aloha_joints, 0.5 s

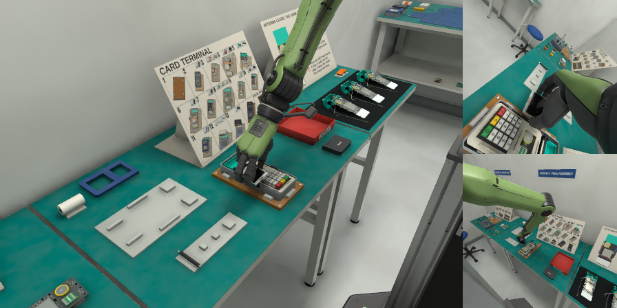R joints -50 59 91 -6 50, 230 -484 900, 1 -14 -99, 100 7 0, 51, tips 15 13 124, 24 79 125, 6 79 125, -10 43 56. Torso joints 915. Base. Camera 804 -77 1443, -63 -52 -57, -64 77 0
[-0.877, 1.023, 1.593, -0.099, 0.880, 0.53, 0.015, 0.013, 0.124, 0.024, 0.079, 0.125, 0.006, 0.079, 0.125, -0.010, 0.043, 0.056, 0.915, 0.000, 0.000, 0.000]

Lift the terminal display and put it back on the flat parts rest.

[-0.881, 1.029, 1.599, -0.102, 0.887, 0.38, 0.016, 0.028, 0.122, 0.023, 0.072, 0.124, 0.006, 0.072, 0.124, -0.010, 0.043, 0.056, 0.906, 0.000, 0.000, 0.000]
